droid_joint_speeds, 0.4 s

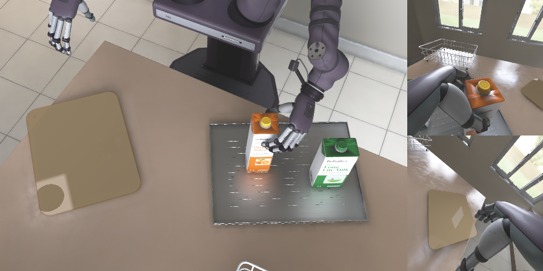R joints -22 11 -3 97 -38 47 32, 624 -187 282, 0 0 -100, 100 0 0, 114, tips 15 -24 137, 21 109 141, 4 109 141, -13 110 136, -28 111 118. L joints 15 13 -9 91 40 33 -17, 634 395 183, 31 -61 -73, -89 -45 0, 69, tips 15 0 140, 21 -83 141, 4 -84 141, -12 -84 136, -27 -86 121. Torso joints 507. Camera 1344 527 1316, -47 -21 -86, -43 90 1

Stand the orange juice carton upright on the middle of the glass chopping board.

[0.00, 0.00, 0.00, 0.00, 0.00, 0.00, 0.00, 0.00, 0.000, 0.000, 0.000, 0.000, 0.000, 0.000, 0.000, 0.000, 0.000, 0.000, 0.000, 0.000, 0.000, 0.000, 0.000, 0.00, 0.00, 0.00, 0.00, 0.00, 0.00, 0.00, 0.58, 0.002, -0.049, -0.005, -0.002, 0.025, -0.006, 0.000, 0.011, -0.005, 0.001, 0.011, 0.000, 0.000, 0.003, 0.000, 0.000]
